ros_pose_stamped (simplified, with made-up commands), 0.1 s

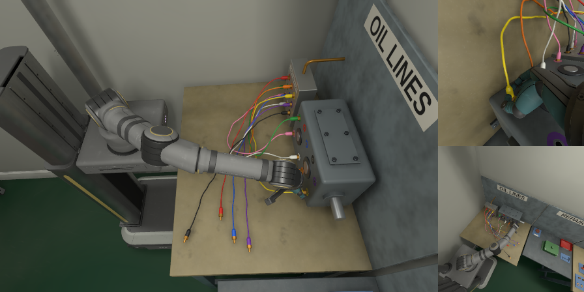R 648 -220 45, 58 -37 -73, -3 88 -47, 2, tips 15 28 90, 15 49 92, 6 38 53. Base. Camera 431 -516 810, -5 54 -84, 100 -1 -7
pose: {position: {x: 0.6481, y: -0.2204, z: 0.0448}, orientation: {x: -0.087, y: 0.926, z: -0.225, w: 0.290}}
gripper: {position: 0.0024}
thumb: {thumb_x: 0.0151, thumb_y: 0.0281, thumb_z: 0.0899}
index: {index_x: 0.0152, index_y: 0.0486, index_z: 0.0915}
middle: {middle_x: 0.0056, middle_y: 0.0375, middle_z: 0.0530}
base: {forward: 0.0000, left: 0.0000, turn_left: 0.000}

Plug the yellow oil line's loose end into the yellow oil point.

pose: {position: {x: 0.6566, y: -0.2217, z: 0.0463}, orientation: {x: -0.086, y: 0.926, z: -0.226, w: 0.291}}
gripper: {position: 0.0000}
thumb: {thumb_x: 0.0169, thumb_y: 0.0455, thumb_z: 0.0805}
index: {index_x: 0.0192, index_y: 0.0311, index_z: 0.0795}
middle: {middle_x: 0.0056, middle_y: 0.0374, middle_z: 0.0532}
base: {forward: 0.0001, left: 0.0000, turn_left: 0.000}
